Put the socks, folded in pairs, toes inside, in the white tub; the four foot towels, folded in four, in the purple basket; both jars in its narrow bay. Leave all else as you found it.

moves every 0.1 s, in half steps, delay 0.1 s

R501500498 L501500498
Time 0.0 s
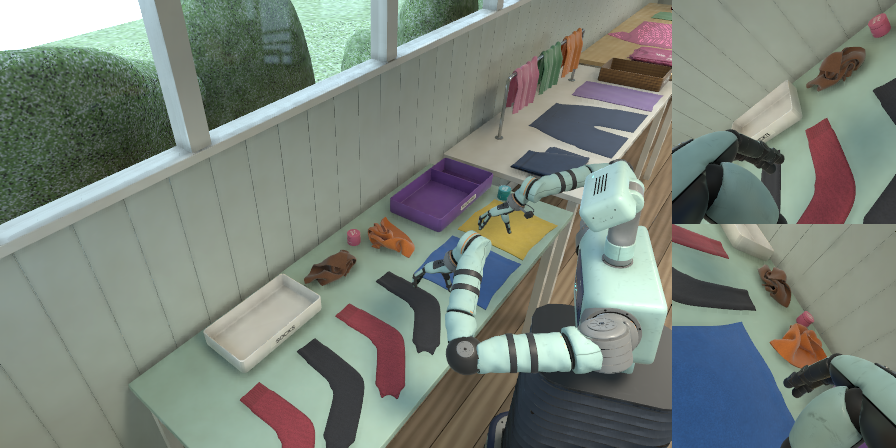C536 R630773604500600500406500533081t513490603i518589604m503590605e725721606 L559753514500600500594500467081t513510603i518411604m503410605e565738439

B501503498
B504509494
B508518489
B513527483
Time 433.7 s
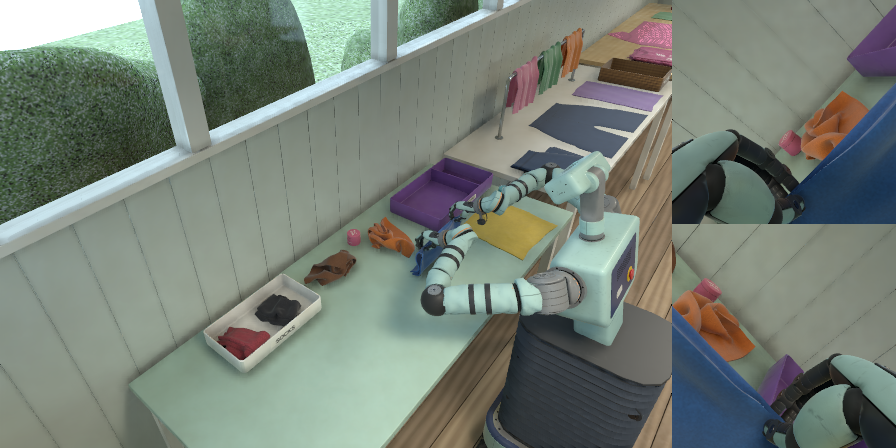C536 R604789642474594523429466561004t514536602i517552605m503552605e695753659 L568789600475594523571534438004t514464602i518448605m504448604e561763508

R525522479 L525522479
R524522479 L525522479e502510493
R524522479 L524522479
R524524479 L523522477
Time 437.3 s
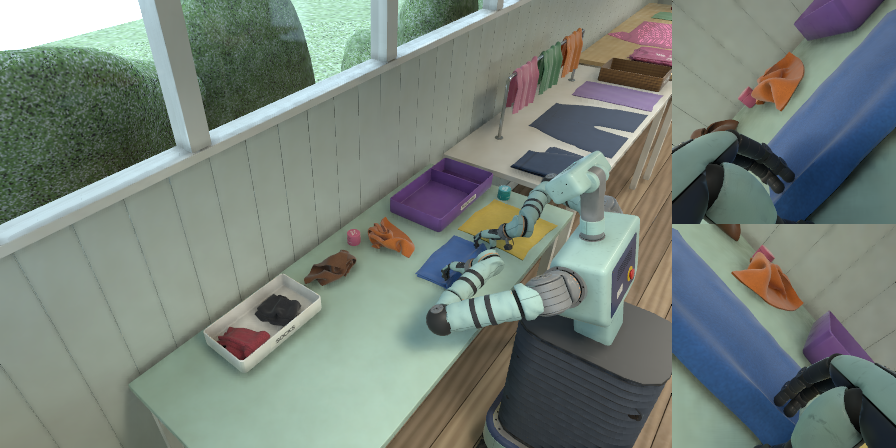C536 R628809621488599511425484564038t512514604i518565605m503565605e700764658 L592809579488599511575516435038t513486604i518436605m503436605e565777503

R502462499499500498500t500495500i500505500m500504500 L502462499499500496500t500505500i500495500m500495500e488468511
R502462499499500496500i500503500m500503500 L501462498i500497500e488466511
R501476498 L501476498498500499500e496480507
L502492499
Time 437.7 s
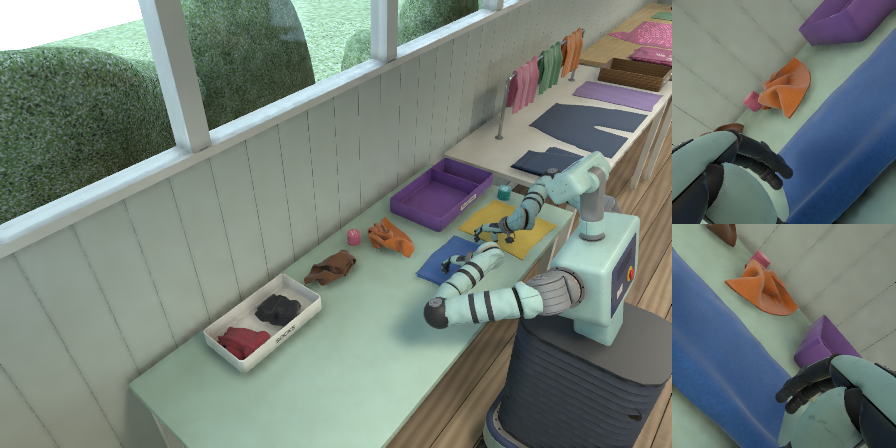C536 R629802621490599510425486565046t512510604i518569605m503569605e699759659 L592802579490599510575515435046t512490605i518431605m503431605e563771505

R500498500
R500500500
hold
hold
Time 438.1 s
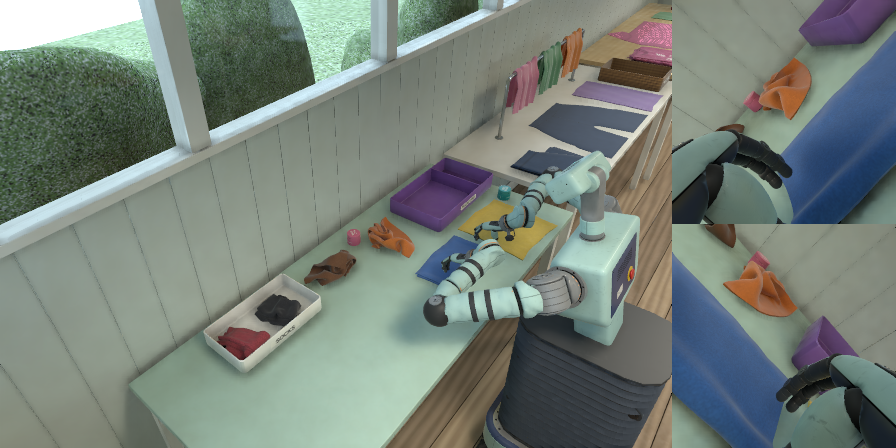C536 R628800621490599510425486565048t512509604i518570605m503570605e698758659 L592801579490599509575514435048t512491605i518430605m503430605e563771505

R493498498498488501500 L492492494501504502500
R487494497498474501500 L483486490502508501500
R484492496500470500500 L478486487502508501500
R482492496500470500500 L478484487501508502500
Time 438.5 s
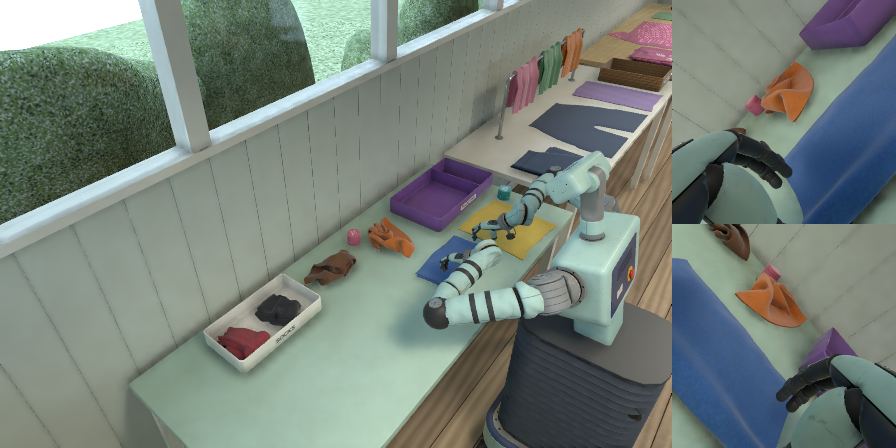C536 R626800621489599508417487555048t512509604i518570605m503570605e701758660 L589798578490599511572515432048t512491605i518430605m503430605e562769502

R483494498499470498500 L479486489500508500500
R483494498499468498500t500499500i500501500m500501500e516486504 L479486489500508500500
R484492496498470499500 L480484487502508501500
R484492496498470501500 L480484487502508501500
